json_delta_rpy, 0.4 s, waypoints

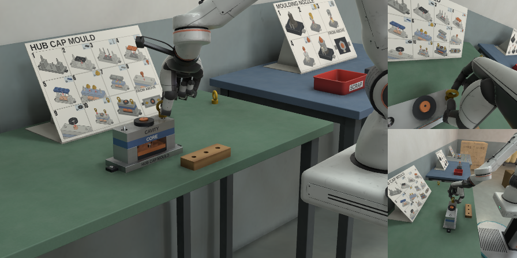R 593 206 111, 18 11 -98, 67 -74 4, 9, tips 24 44 154, 25 86 157, 9 63 90, -14 61 81, -32 59 73. Base. Camera -550 1365 608, 63 -71 -32, -75 -67 -1

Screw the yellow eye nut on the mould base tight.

{"arm": {"position": {"x": -3.8, "y": 6.7, "z": 9.4}, "rotation": {"roll": -9.2, "pitch": -1.8, "yaw": -0.5}, "grip": 0.30, "thumb": {"thumb_x": -2.8, "thumb_y": -23.0, "thumb_z": 19.0}, "index": {"index_x": -3.7, "index_y": 23.9, "index_z": 17.7}, "middle": {"middle_x": 0.0, "middle_y": -1.1, "middle_z": 13.7}, "ring": {"ring_x": 0.0, "ring_y": -3.3, "ring_z": 10.1}, "little": {"little_x": 1.0, "little_y": -2.7, "little_z": 8.3}}, "base": {"forward": -0.1, "left": -0.1, "turn_left": 0.0}}
